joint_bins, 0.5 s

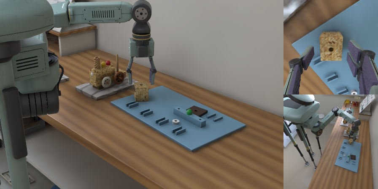R joints -70 110 80 108 68 92 -99, 667 100 89, 0 1 -100, 86 -51 0, 66. Torso joints 619. Base. Camera -169 -967 632, 56 72 -41, 79 -62 1

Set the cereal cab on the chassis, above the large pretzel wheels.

128 127 130 129 129 126 127 140 128 128 128 128
